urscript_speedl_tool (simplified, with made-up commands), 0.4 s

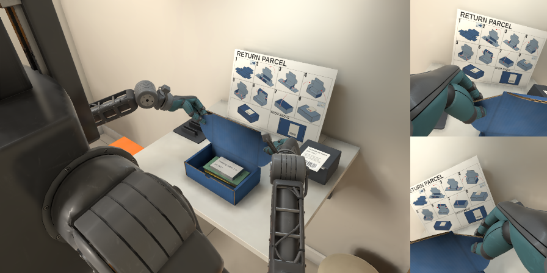R 152 549 684, -43 55 71, 85 -1 52, 0, tips 15 39 124, 21 53 125, 4 53 125, -13 53 122. L -45 550 868, 63 70 -33, -47 0 -88, 0, tips 15 -38 124, 21 -52 125, 4 -52 125, -13 -53 122. Base. Camera 1525, -4 58 81, 100 8 0

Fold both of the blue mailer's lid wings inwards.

right: speedl(in_tool([-0.007, -0.033, -0.002, -0.63, -0.01, 0.42]), a=5)
right: rq_move(255)
right: set_thumb([0.000, 0.000, 0.000])
right: set_index([0.000, 0.000, 0.000])
right: set_middle([0.000, 0.000, 0.000])
right: set_ring([0.000, 0.000, 0.000])
left: speedl(in_tool([-0.002, 0.033, 0.000, 0.54, 0.00, -0.53]), a=5)
left: rq_move(255)
left: set_thumb([0.000, 0.000, 0.000])
left: set_index([0.000, 0.000, 0.000])
left: set_middle([0.000, 0.000, 0.000])
left: set_ring([0.000, 0.000, 0.000])
set_base([0.000, 0.000, 0.000])
